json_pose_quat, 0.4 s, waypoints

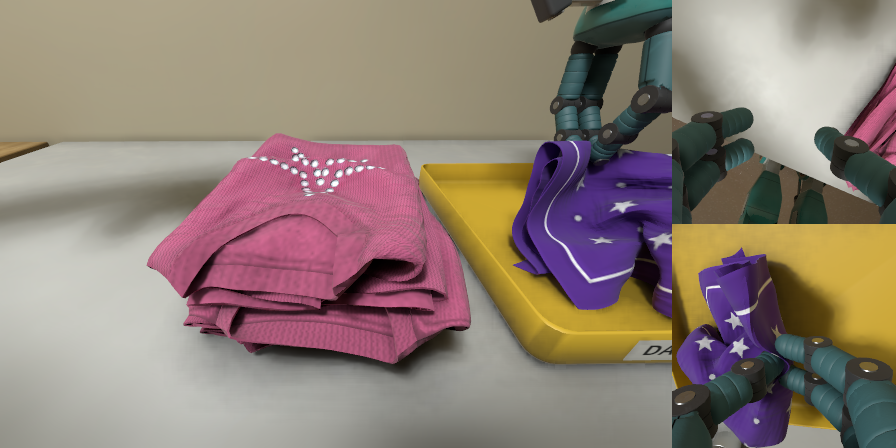R 458 -245 101, -19 0 -98, 98 1 -19, 0, tips 0 -9 145, 12 3 146, -12 3 146. L 375 244 206, 9 0 -100, 43 -90 4, 40, tips 0 29 146, 12 -28 147, -12 -28 147. Base. Head 0 31. Camera 191 0 178, 85 0 -52, 0 -100 0
{"right": {"position": [0.458, -0.245, 0.101], "rotation": [0.068, -0.701, -0.707, 0.067], "gripper": 0.000, "thumb": [0.000, -0.009, 0.145], "index": [0.012, 0.003, 0.146], "middle": [-0.012, 0.003, 0.146]}, "left": {"position": [0.375, 0.244, 0.206], "rotation": [0.008, 0.975, 0.219, 0.046], "gripper": 0.040, "thumb": [0.000, 0.029, 0.146], "index": [0.012, -0.028, 0.147], "middle": [-0.012, -0.028, 0.147]}, "base": [0.000, 0.000, 0.000], "head": [0.001, 0.549]}

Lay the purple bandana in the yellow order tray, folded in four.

{"right": {"position": [0.480, -0.244, 0.068], "rotation": [0.084, -0.699, -0.705, 0.083], "thumb": [0.000, 0.019, 0.127], "index": [0.012, -0.019, 0.133], "middle": [-0.012, -0.020, 0.133]}, "left": {"position": [0.375, 0.243, 0.206], "thumb": [0.000, 0.029, 0.145]}}
